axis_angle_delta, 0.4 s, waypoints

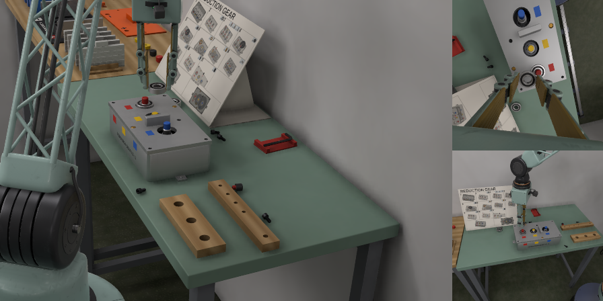R 645 -438 156, 1 -1 -100, 42 91 0, 46. Base. Camera -1006 161 869, 80 -39 -46, -41 -91 5

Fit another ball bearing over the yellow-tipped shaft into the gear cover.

position: -6.3 2.8 0.3; rotation: 0.03 0.05 1.00 13.8; gripper: 3.6
base: 0.0 0.0 0.0
